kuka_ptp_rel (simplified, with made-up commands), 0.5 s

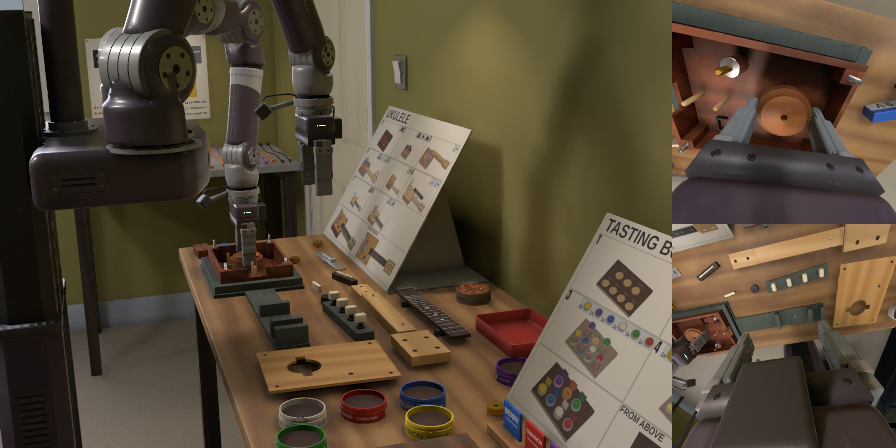R joints -38 25 24 103 0 28 38, 349 38 256, 0 0 -100, 0 -100 0, 94. L joints 42 59 28 104 1 -11 -42, 268 376 39, 0 0 -100, 0 100 0, 70. Torso joints 858. Base. Camera -4 -1408 549, 25 94 -24, 96 -27 -3

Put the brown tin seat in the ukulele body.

L: PTP_REL {A1 0.00, A2 2.17, A3 0.09, A4 -1.99, A5 -0.03, A6 -0.27, A7 0.03}
L: GRIP(60.3)
